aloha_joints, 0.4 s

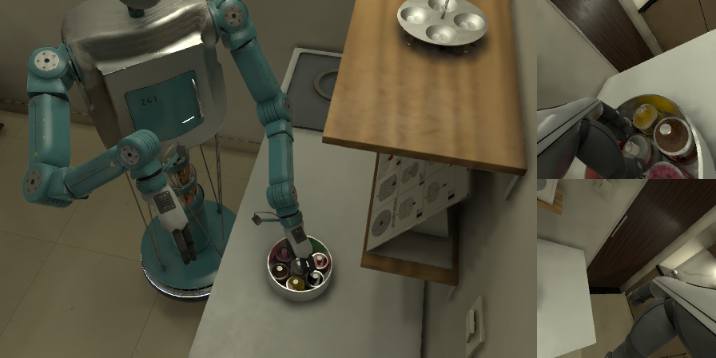R joints 69 23 -48 101 37 -102 49, 547 -125 392, 0 0 -100, 100 0 0, 96, tips 15 -12 123, 21 106 124, 4 106 125. L joints 33 14 -39 67 3 -52 43, 573 175 54, 5 0 -100, -100 -8 -5, 38, tips 15 -20 124, 22 -73 126, 4 -73 126. Torso joints 402. Base. Camera 1162 -214 1319, -56 28 -78, 47 88 -2
[0.582, 0.251, -0.681, 1.175, 0.053, -0.915, 0.742, 0.40, 0.015, -0.020, 0.124, 0.022, -0.073, 0.126, 0.004, -0.073, 0.126, 1.208, 0.405, -0.837, 1.756, 0.644, -1.784, 0.863, 1.00, 0.015, -0.012, 0.123, 0.021, 0.106, 0.124, 0.004, 0.106, 0.125, 0.402, 0.000, 0.000, 0.000]

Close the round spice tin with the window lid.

[0.566, 0.290, -0.659, 1.315, 0.070, -1.028, 0.739, 0.40, 0.015, -0.020, 0.124, 0.022, -0.073, 0.126, 0.004, -0.073, 0.126, 1.208, 0.405, -0.837, 1.757, 0.644, -1.785, 0.864, 1.00, 0.015, -0.012, 0.123, 0.021, 0.106, 0.124, 0.004, 0.106, 0.125, 0.402, 0.000, 0.000, 0.000]
